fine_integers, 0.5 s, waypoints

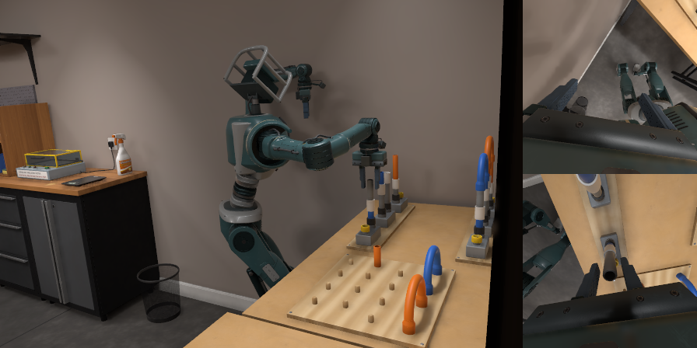R 377 -338 195, 0 0 -100, 78 -63 0, 38. L 302 269 412, 0 -1 -100, -27 -96 1, 110. Base. Camera -176 -1790 585, 11 97 -21, 99 -13 -8
37709,-33842,19547,28361,13486,-39,3840,30193,26945,41183,31047,-4309,4,11000,0,0,0

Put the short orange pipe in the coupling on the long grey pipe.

37108,-36074,23522,28368,13490,-98,3840,30192,26945,41179,31048,-4310,3,11000,-10,-14,0
